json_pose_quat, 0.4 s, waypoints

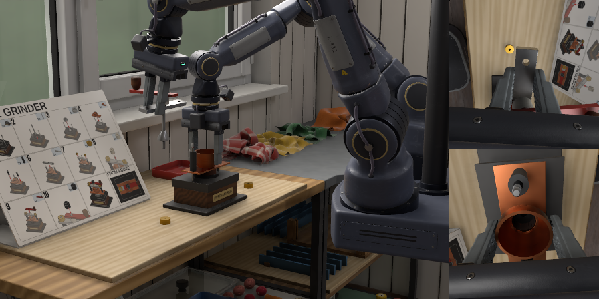R 501 46 127, 0 0 -100, -99 16 0, 58. L 515 274 283, 20 -3 -98, 97 -17 20, 21. Base. Camera -208 1578 520, 39 -90 -22, -92 -40 0
{"right": {"position": [0.501, 0.046, 0.127], "rotation": [0.002, 0.646, -0.763, 0.000], "gripper": 0.058}, "left": {"position": [0.515, 0.274, 0.283], "rotation": [0.074, 0.762, 0.640, 0.067], "gripper": 0.021}, "base": [0.000, 0.000, 0.000]}

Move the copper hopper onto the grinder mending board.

{"right": {"position": [0.511, 0.041, 0.231], "rotation": [0.001, 0.646, -0.763, 0.000], "gripper": 0.048}, "left": {"position": [0.515, 0.274, 0.284], "rotation": [0.075, 0.761, 0.641, 0.066], "gripper": 0.000}}
